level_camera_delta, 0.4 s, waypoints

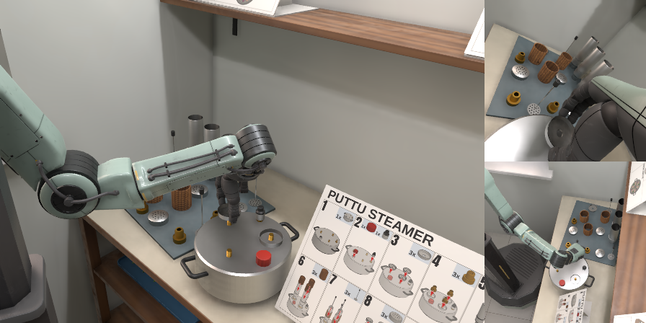R -11 601 838, 0 100 0, -24 0 97, 51, tips 19 20 149, 31 90 150, 9 91 150, -13 51 67. Base. Camera 752, 2 49 87, 100 -3 0

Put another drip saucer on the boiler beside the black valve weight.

R501515499500500500485t500510499i500495499m500496500r500500500 B500500500
